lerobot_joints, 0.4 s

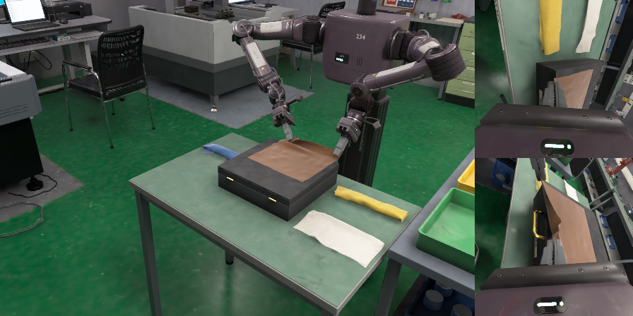R joints 86 60 -128 124 4 -13 -160, 444 -49 115, 46 69 -55, 77 0 64, 2. L joints 99 38 -127 134 -61 -58 89, 419 145 112, 67 0 -74, 74 -1 67, 2. Torso joints 709. Base. Camera 1622 733 797, -65 -58 -48, -67 74 1
{"right_j1.pos": 85.9, "right_j2.pos": 59.8, "right_j3.pos": -127.7, "right_j4.pos": 123.5, "right_j5.pos": 4.2, "right_j6.pos": -13.3, "right_j7.pos": -159.9, "right_grip.pos": 2, "left_j1.pos": 98.9, "left_j2.pos": 38.4, "left_j3.pos": -127.1, "left_j4.pos": 134.5, "left_j5.pos": -60.9, "left_j6.pos": -58.1, "left_j7.pos": 88.7, "left_grip.pos": 2, "t1.pos": 709.1, "forward.pos": 0.0, "left.pos": 0.0, "turn_left.pos": 0.0}

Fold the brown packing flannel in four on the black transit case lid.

{"right_j1.pos": 86.7, "right_j2.pos": 59.7, "right_j3.pos": -127.1, "right_j4.pos": 123.3, "right_j5.pos": 3.1, "right_j6.pos": -12.8, "right_j7.pos": -158.8, "right_grip.pos": 19, "left_j1.pos": 99.9, "left_j2.pos": 39.0, "left_j3.pos": -126.6, "left_j4.pos": 134.3, "left_j5.pos": -60.6, "left_j6.pos": -56.7, "left_j7.pos": 87.7, "left_grip.pos": 18, "t1.pos": 709.1, "forward.pos": 0.0, "left.pos": 0.0, "turn_left.pos": 0.0}
